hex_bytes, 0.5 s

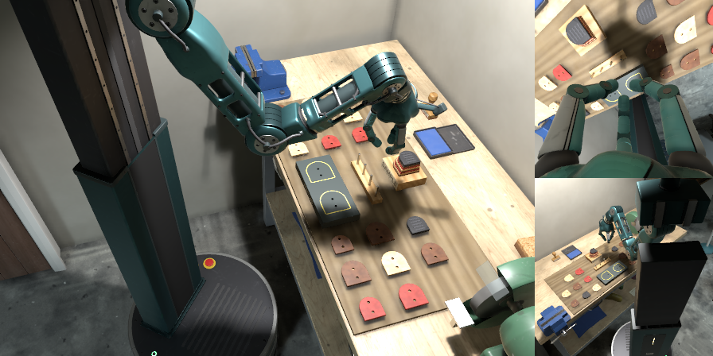R 265 794 805, 0 100 0, -71 0 -71, 20, tips 0 -18 152, 16 9 152, -16 9 152. Base. Camera 1870, -1 75 66, 100 1 0

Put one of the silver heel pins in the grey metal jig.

7FD7FDA76800800800DDE800800800800800800800800800800800800
